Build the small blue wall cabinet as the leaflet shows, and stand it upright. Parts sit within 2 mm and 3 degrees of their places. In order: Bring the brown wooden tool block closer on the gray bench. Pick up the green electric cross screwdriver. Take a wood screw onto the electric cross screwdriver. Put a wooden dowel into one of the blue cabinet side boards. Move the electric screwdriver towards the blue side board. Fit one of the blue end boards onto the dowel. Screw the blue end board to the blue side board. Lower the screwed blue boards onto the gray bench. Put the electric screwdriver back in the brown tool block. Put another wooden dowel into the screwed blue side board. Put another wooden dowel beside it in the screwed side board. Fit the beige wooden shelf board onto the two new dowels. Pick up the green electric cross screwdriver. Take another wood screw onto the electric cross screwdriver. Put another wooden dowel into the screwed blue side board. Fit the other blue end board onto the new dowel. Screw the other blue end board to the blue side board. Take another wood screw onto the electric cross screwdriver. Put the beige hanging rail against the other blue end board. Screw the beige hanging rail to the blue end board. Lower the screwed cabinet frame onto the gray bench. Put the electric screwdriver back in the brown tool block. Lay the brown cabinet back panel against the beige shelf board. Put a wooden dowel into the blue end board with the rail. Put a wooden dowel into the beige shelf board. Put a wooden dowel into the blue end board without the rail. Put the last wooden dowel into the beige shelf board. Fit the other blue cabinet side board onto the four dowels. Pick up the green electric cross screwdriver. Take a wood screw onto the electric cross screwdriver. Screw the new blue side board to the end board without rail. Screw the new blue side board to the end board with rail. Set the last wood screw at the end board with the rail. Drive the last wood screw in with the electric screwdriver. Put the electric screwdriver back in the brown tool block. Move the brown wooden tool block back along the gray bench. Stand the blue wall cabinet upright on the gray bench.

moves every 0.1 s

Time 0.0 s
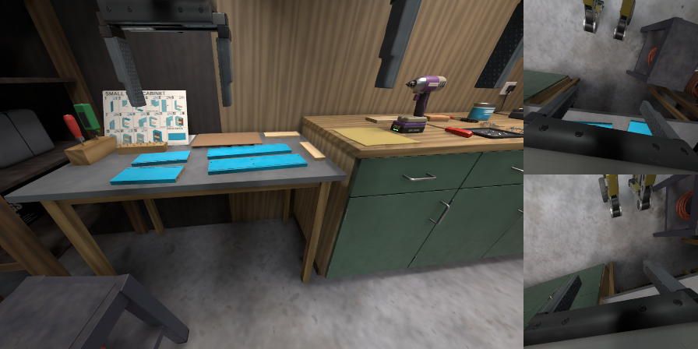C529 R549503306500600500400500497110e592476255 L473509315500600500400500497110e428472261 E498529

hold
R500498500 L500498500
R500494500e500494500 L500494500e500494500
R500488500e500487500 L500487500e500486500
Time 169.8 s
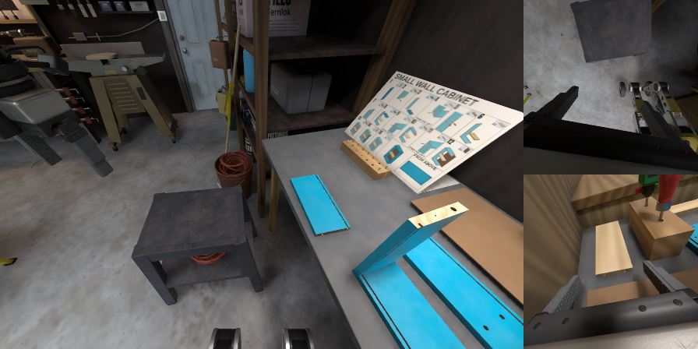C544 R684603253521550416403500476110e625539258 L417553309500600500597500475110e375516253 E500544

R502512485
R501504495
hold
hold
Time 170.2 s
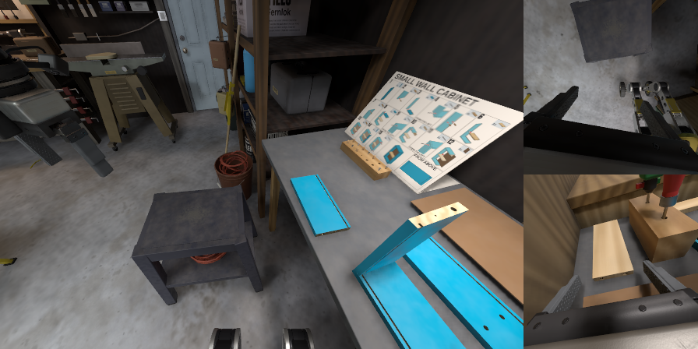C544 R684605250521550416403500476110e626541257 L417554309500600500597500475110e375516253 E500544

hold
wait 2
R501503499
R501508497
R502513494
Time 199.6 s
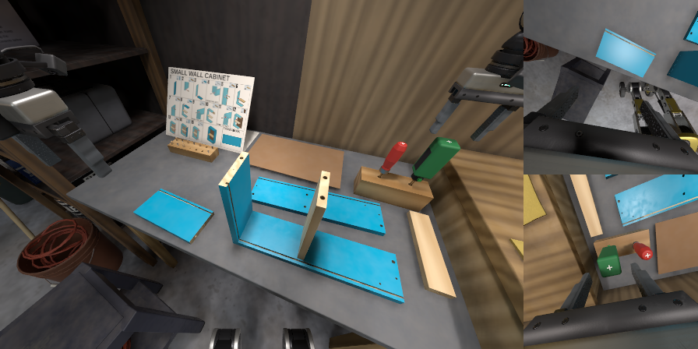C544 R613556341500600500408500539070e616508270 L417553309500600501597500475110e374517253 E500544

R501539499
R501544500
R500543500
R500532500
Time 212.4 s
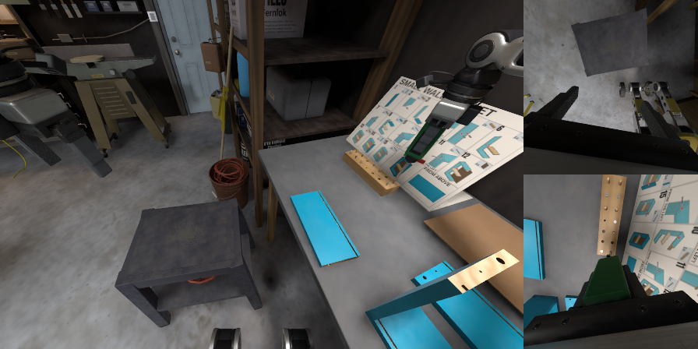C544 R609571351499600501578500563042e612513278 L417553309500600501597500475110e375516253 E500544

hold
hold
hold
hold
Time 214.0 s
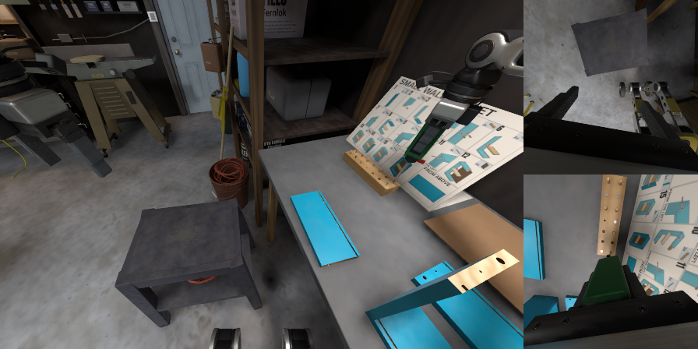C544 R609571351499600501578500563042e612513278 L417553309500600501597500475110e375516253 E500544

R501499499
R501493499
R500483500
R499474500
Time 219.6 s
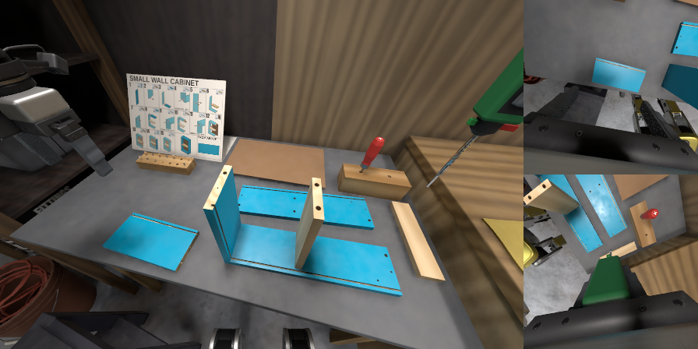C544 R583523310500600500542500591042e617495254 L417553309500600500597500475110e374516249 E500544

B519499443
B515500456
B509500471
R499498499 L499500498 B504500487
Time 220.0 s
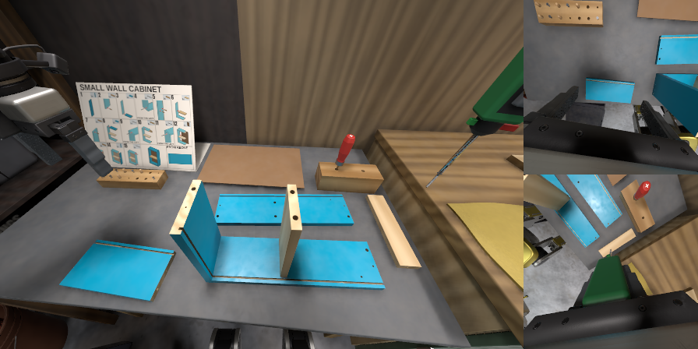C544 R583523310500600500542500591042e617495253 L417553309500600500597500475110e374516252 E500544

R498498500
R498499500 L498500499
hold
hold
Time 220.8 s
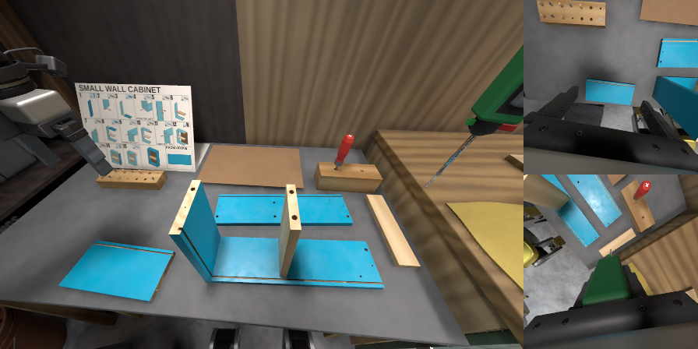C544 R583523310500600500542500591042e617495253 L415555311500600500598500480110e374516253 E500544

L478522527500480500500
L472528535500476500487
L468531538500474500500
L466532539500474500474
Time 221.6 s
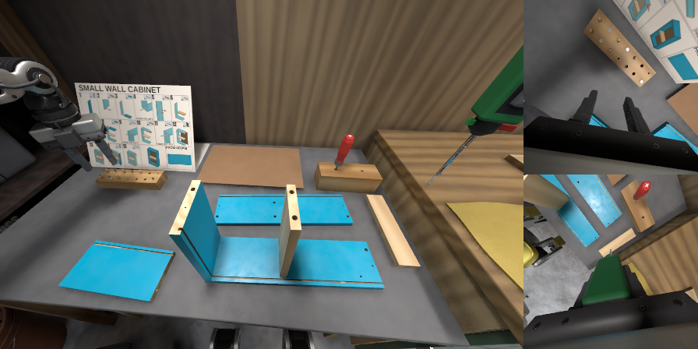C544 R583523310500600500542500591042e617495253 L389581342500600499587500550032e380519268 E500544

L471538536501475500500e521511535
L473540533500476500494e525519535
L479533526501481501500
L487525517501488501500
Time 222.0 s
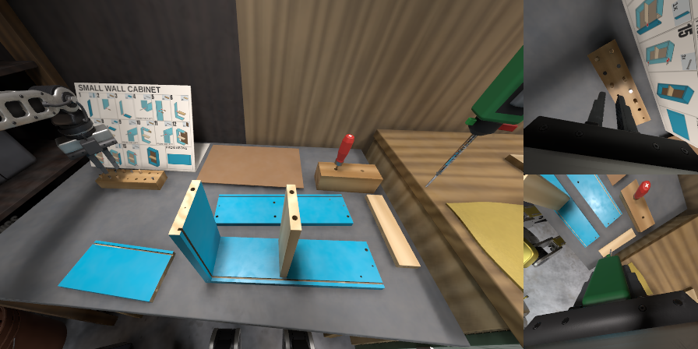C544 R583523310500600500542500591042e617495253 L379597354500600500567500574020e390526283 E500544

L494512509501494500500
L498504503
hold
hold
hold
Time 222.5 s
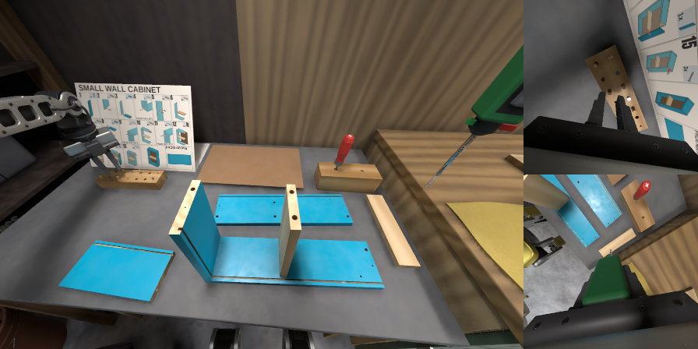C544 R583523310500600500542500591042e617495253 L378599355500600500565500576020e393529286 E500544

hold
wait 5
L500507499
L500515498
L500519498
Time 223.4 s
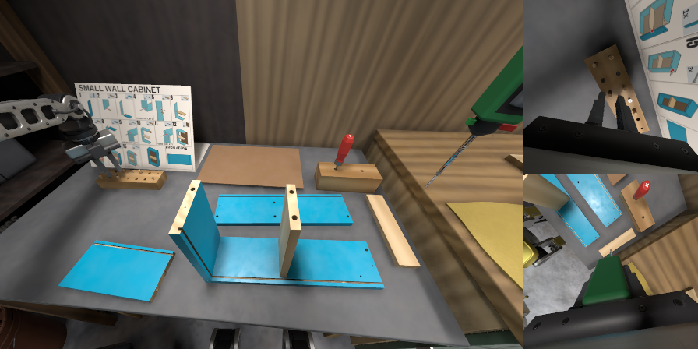C544 R583523310500600500542500591042e617495253 L378600355500600500565500576020e392530286 E500544

L500517498
L500509500
L500503500
L500500500
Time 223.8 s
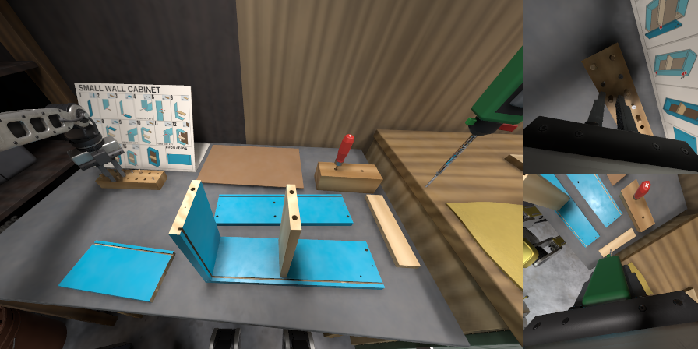C544 R583523310500600500542500591042e617495253 L378606354500600500565500576020e393533286 E500544

L500500499500500500480
hold
hold
hold
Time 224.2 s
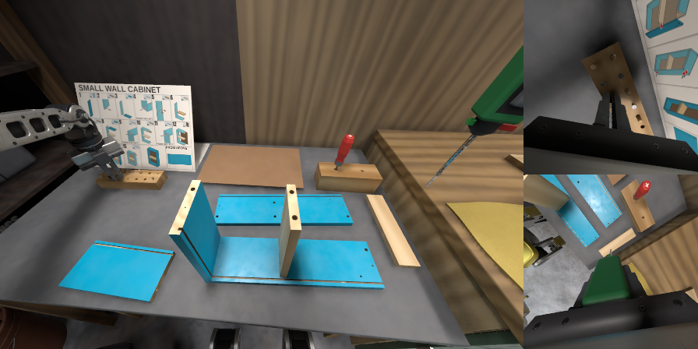C544 R583523310500600500542500591042e617495253 L378606354500600500565500576006e393532286 E500544

hold
hold
L500494500
L500486500
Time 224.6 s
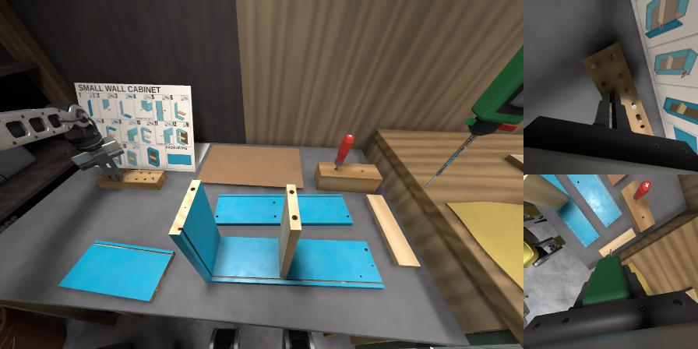C544 R583523310500600500542500591042e617495253 L378605354500600500565500576006e392532286 E500544

L500476500
L499468500
L500458500
L500450500
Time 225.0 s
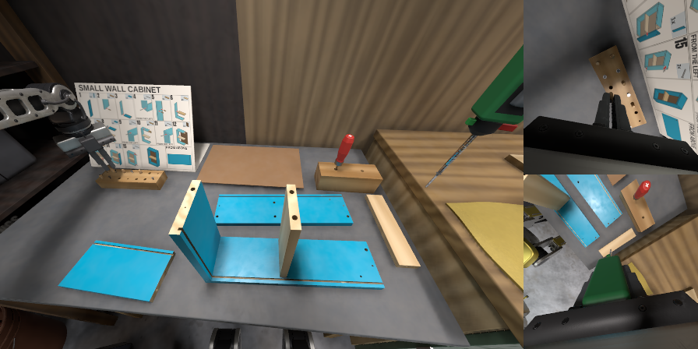C544 R583523310500600500542500591042e617495253 L378592354500600500565500576006e391526284 E500544

L500444499
L500444499
L500454500
L500467500
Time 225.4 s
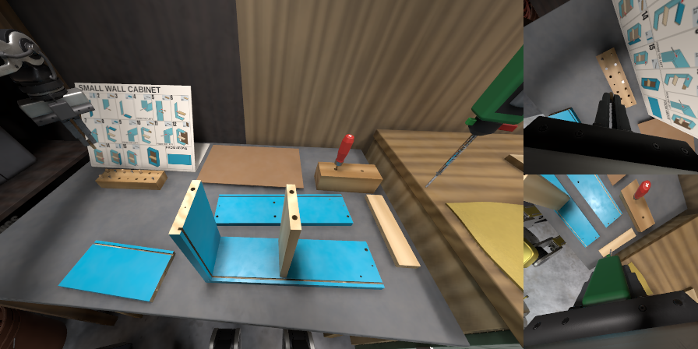C544 R583523310500600500542500591042e617495253 L378569354500600500565499576006e392517283 E500544

L500483500
hold
hold
hold
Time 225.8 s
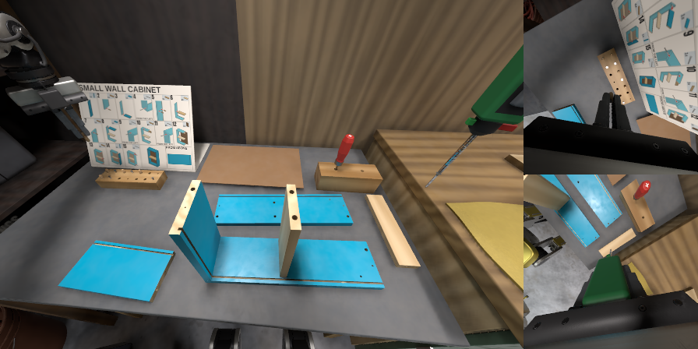C544 R583523310500600500542500591042e617495253 L378565354500600500565500576006e393515284 E500544

hold
hold
B499500493
B498500481
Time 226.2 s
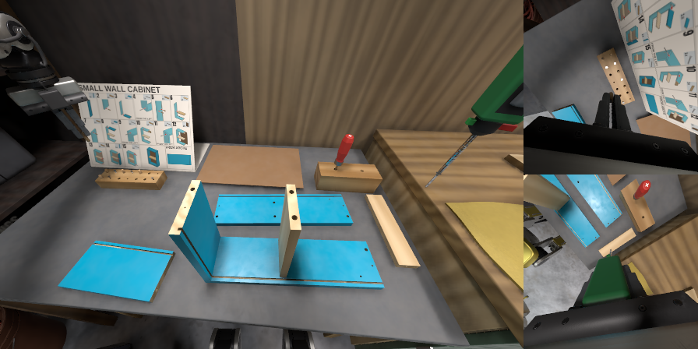C544 R583523310500600500542500591042e618495253 L378565354500600500565500576006e393515284 E500544

B497500468
R501499499 L501499500 B496500456
R501499499 L501500501 B495500445
B495500435
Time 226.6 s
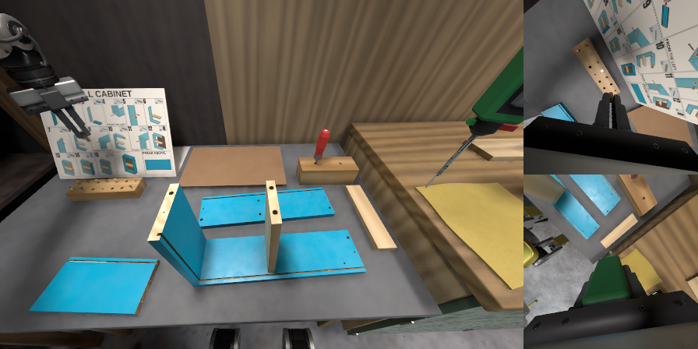C544 R583523310500600500542500591042e618495253 L378565354501600500565500576006e393515284 E500544

B494501429
L501500500 B494501425
R500499499 B494501424
L500499500 B494500425
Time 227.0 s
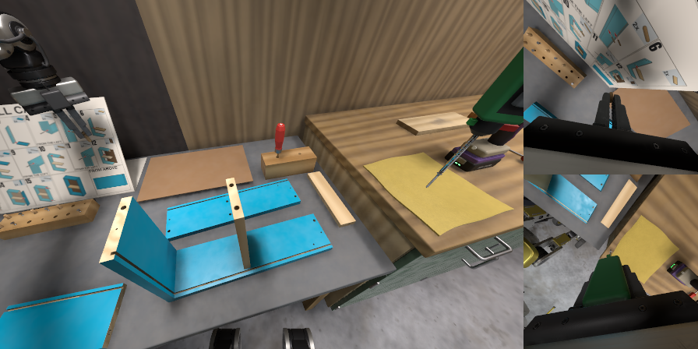C544 R583523310500600500542500591042e618495253 L379565355500600500565500576006e393515284 E500544

B494500428
B494500434
B495500443
B496500453
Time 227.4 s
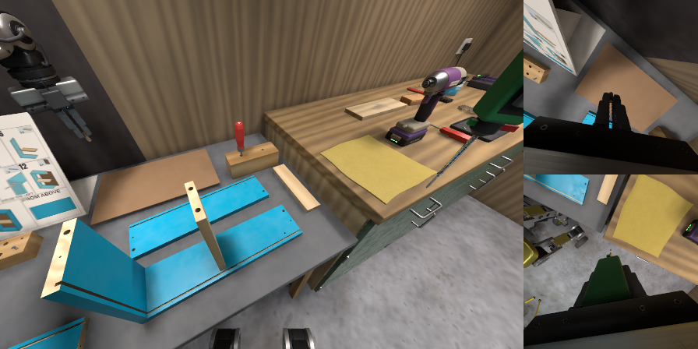C544 R583523310500600500542500591042e618495253 L378565355500600500565500576006e393515284 E500544

B497500465
R499499501 L499501499 B498500478
L498500499 B499500491
R498498501 L497500499
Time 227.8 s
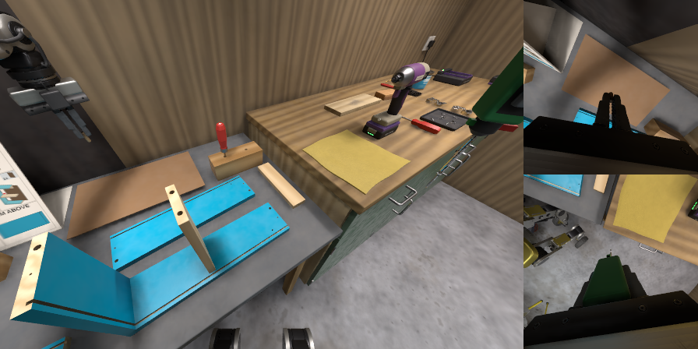C544 R583523310500600500542500591042e617495253 L378565354500600500565500576006e393515284 E500544

hold
hold
hold
L512503497500506500500
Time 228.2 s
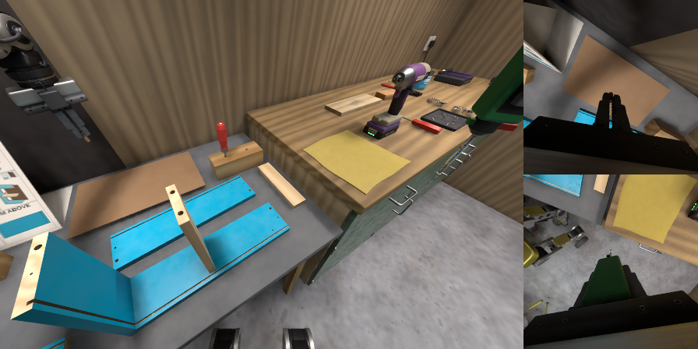C544 R583523310500600500542500591042e617495253 L378565354500600500565500576006e393515284 E500544

L526508494500512500500
L542513491500518500500
L553516489500523500500
L559518488500524499500
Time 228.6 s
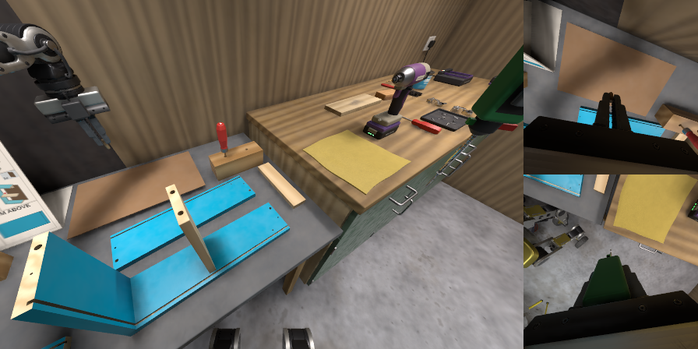C544 R583523310500600500542500591042e617495253 L394570351500600500582500557006e388516279 E500544

L560518487500523499500
L561518487500523499500
L561518487500522499500e509499511
L561519487499521500500
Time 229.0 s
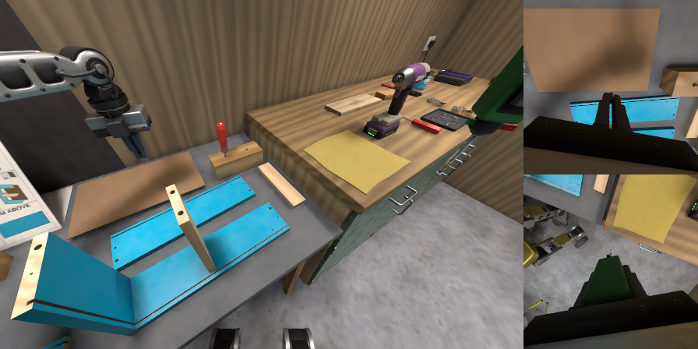C544 R583523310500600500542500591042e617495253 L420578346500600500596500527006e389516280 E500544

L560518488500521500500
L560518488500521499500
L560518487500521499500
L560518487500521500500
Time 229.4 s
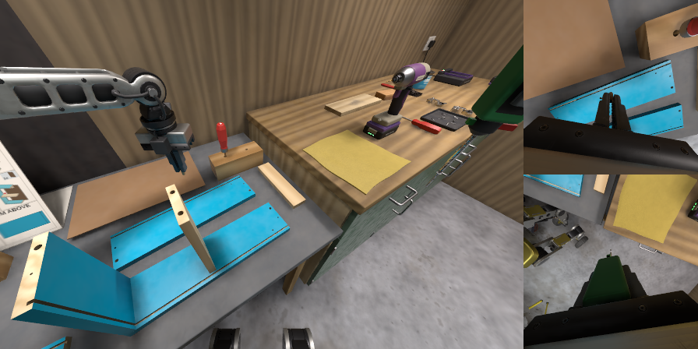C544 R583523310500600500542500591042e617495253 L446585340500600500600500496006e397517288 E500544

L560518487500521500500e531502523
L560518488500521500500e535503523
L559518488500521500500e538506522
L559518488500522499500e542509521
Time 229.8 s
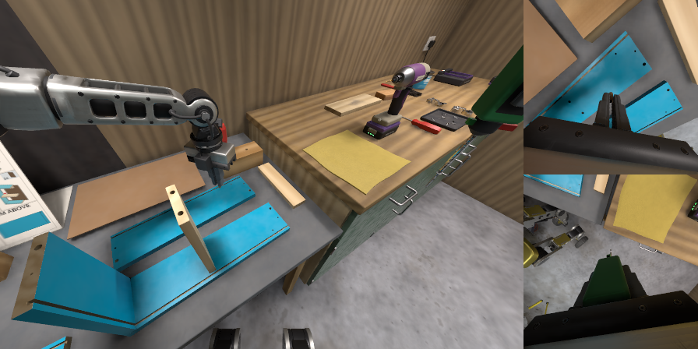C544 R583523310500600500542500591042e617495253 L472593335499600500594500465006e413519299 E500544

L560518488500523499500
L560518488501524500500
L558517488501524500500
L547514490500520499500
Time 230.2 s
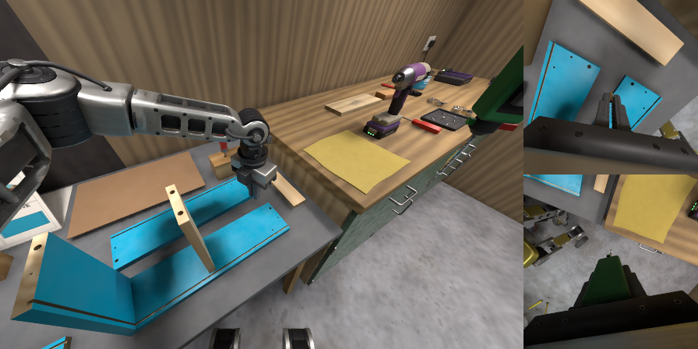C544 R583523310500600500542500591042e617495253 L497601330499600500576500434006e433524306 E500544

L533510493500515499500
L517505497500508499500
hold
hold
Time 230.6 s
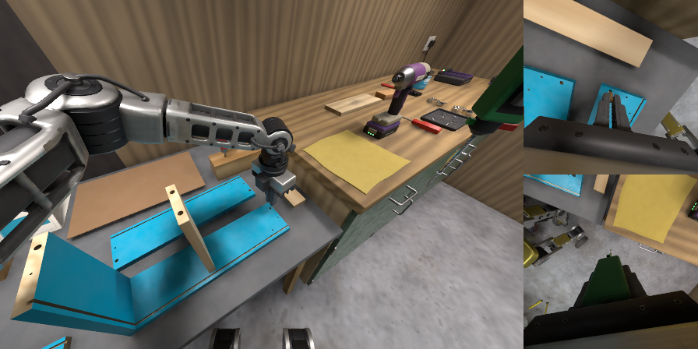C544 R583523310500600500542500591042e617495253 L507604328500600500565499424006e441527307 E500544

hold
hold
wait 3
L499502499
L499504499
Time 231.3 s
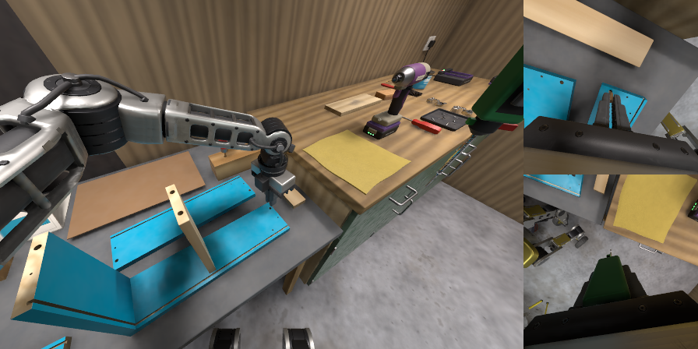C544 R583523310500600500542500591042e617495253 L506604328501600500566499425006e440527307 E500544

L499507499
L499508500
L500507500
L500506500
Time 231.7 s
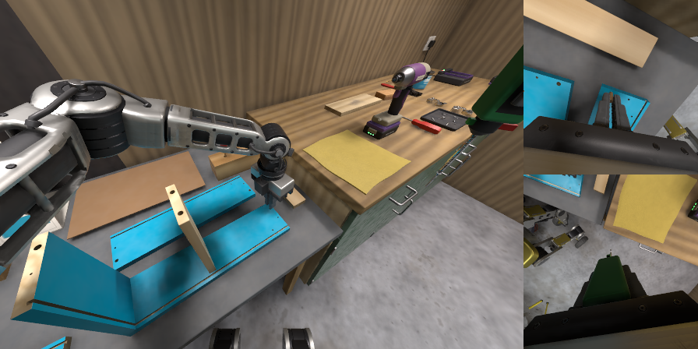C544 R583523310500600500542500591042e617495253 L506607328501600500566499425006e440529307 E500544

L500504500
L500503500
L500502500
hold
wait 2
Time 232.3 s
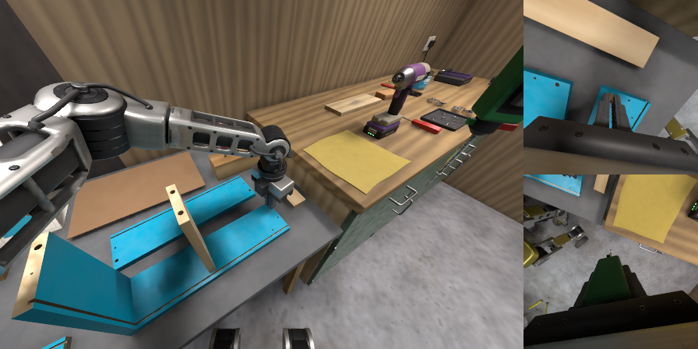C544 R583523310500600500542500591042e617495253 L506608328501600500566499425006e441530307 E500544

hold
L500505500
L500508500
L500511500
L499513500
